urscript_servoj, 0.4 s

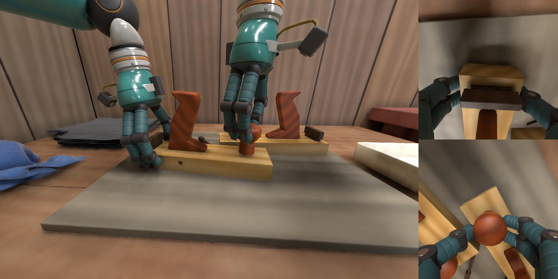R joints 107 58 -68 119 95 -92 -52, 423 -98 89, -1 0 -100, -73 68 1, 33, tips 0 -24 145, 12 27 146, -12 25 146. L joints 109 57 -81 108 -82 71 57, 466 64 36, -6 -20 -98, 96 -26 0, 62, tips 0 42 145, 12 -37 146, -12 -38 146. Torso joints 390. Base. Head -5 20. Camera 189 -9 156, 94 -9 -34, -10 -100 0
servoj([1.8656, 1.0158, -1.1851, 2.0726, 1.6572, -1.6062, -0.9141]) # right
rq_move(189) # right
set_thumb([0.000, -0.024, 0.145]) # right
set_index([0.012, 0.027, 0.146]) # right
set_middle([-0.012, 0.025, 0.146]) # right
servoj([1.8944, 1.0035, -1.4121, 1.8813, -1.4312, 1.2387, 0.9993]) # left
rq_move(129) # left
set_thumb([0.000, 0.042, 0.145]) # left
set_index([0.012, -0.037, 0.146]) # left
set_middle([-0.012, -0.038, 0.146]) # left
set_torso([0.390])
set_base([0.000, 0.000, 0.0000])
set_head([-0.0952, 0.3465])

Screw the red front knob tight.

servoj([1.8829, 1.0267, -1.2101, 2.0801, 1.6701, -1.5844, -0.0144]) # right
rq_move(219) # right
set_thumb([0.000, 0.002, 0.134]) # right
set_index([0.012, 0.005, 0.139]) # right
set_middle([-0.012, 0.005, 0.139]) # right
servoj([1.8915, 1.0038, -1.4135, 1.8806, -1.4337, 1.2364, 1.0013]) # left
rq_move(158) # left
set_thumb([0.000, 0.013, 0.139]) # left
set_index([0.012, -0.014, 0.141]) # left
set_middle([-0.012, -0.015, 0.142]) # left
set_base([0.000, 0.000, -0.0001])
